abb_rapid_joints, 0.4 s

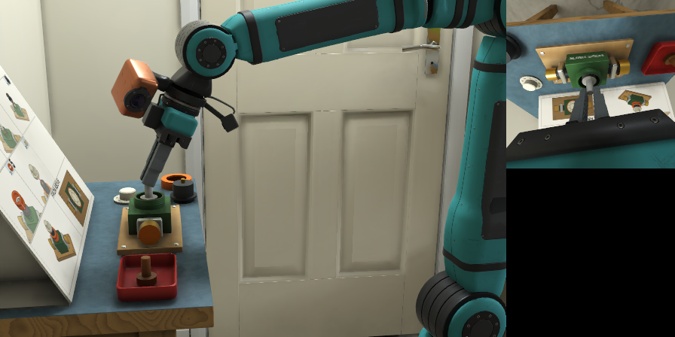R joints -25 -9 110 0 54 0, 600 255 974, 39 18 -90, -43 90 0, 11. Camera 245 1360 1344, 16 -94 -30, -99 -16 0
MoveAbsJ [-25.4,-9.1,109.7,-0.3,53.7,0.1], vmax, fine, tool0;
g_MoveTo 11.4;

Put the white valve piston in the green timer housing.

MoveAbsJ [-25.4,-9.0,110.8,-0.3,52.6,0.1], vmax, fine, tool0;
g_MoveTo 0.4;
